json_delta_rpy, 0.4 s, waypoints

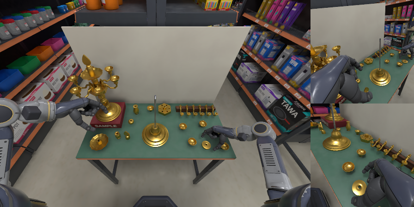R 414 -287 48, -23 41 -88, 87 49 0, 47, tips 15 5 125, 15 89 126, 6 44 74, -10 40 66, -22 39 60. L 385 210 291, -6 -53 -85, -90 40 -18, 42, tips 15 -8 125, 15 -86 126, 6 -43 74, -10 -40 66, -22 -39 59. Base. Head 0 47. Camera 112 0 672, 68 0 -73, 0 -100 0

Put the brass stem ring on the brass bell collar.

{"right": {"position": {"x": 3.3, "y": 0.2, "z": -34.7}, "rotation": {"roll": 0.0, "pitch": -0.5, "yaw": 0.5}, "grip": 0.42, "thumb": {"thumb_x": 0.0, "thumb_y": 4.4, "thumb_z": 0.0}, "index": {"index_x": 0.0, "index_y": -7.8, "index_z": 0.0}, "middle": {"middle_x": 0.0, "middle_y": 0.2, "middle_z": 0.6}, "ring": {"ring_x": 0.1, "ring_y": 0.1, "ring_z": 0.6}, "little": {"little_x": 0.3, "little_y": 0.0, "little_z": 0.7}}, "left": {"position": {"x": 0.0, "y": 0.0, "z": 0.1}, "rotation": {"roll": 0.0, "pitch": 0.1, "yaw": 0.0}, "thumb": {"thumb_x": 0.0, "thumb_y": -0.1, "thumb_z": 0.0}, "index": {"index_x": -0.1, "index_y": -0.9, "index_z": 0.0}, "middle": {"middle_x": 0.0, "middle_y": 0.0, "middle_z": 0.1}, "ring": {"ring_x": -0.1, "ring_y": -0.1, "ring_z": -0.5}, "little": {"little_x": 0.2, "little_y": -0.1, "little_z": 0.3}}}
